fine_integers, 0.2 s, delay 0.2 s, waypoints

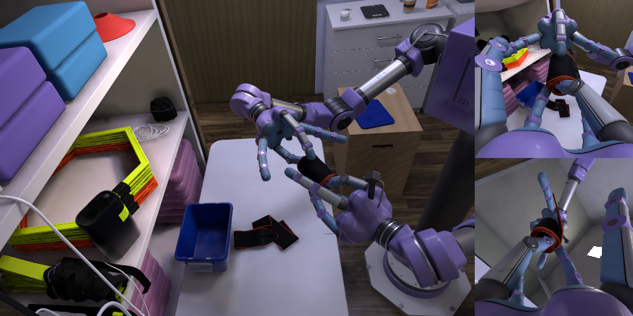R 697 -120 571, 0 99 -14, -17 13 98, 5, tips 0 -12 181, 129 0 171, 0 12 181, -127 0 171. L 718 -52 532, 0 -98 -19, -79 -12 60, 3, tips 0 11 181, 116 0 177, 5 -12 182, -116 0 177. Camera 1078 303 1140, -30 -66 -69, -83 54 -15
69714,-11974,57117,-1893,22785,19870,452,0,-1205,18096,12911,32,17103,-20,1207,18102,-12710,-18,17118,71825,-5170,53206,16275,-7947,6565,339,0,1058,18075,11612,-21,17653,486,-1241,18179,-11567,-33,17696

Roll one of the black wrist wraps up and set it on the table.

69741,-12178,56803,-1891,22781,19877,0,0,98,17403,12881,32,17055,-23,-493,17116,-11567,-19,17643,71859,-5166,53191,16289,-7944,6563,0,0,-67,17403,11575,-30,17669,-1,544,17195,-11526,-31,17714
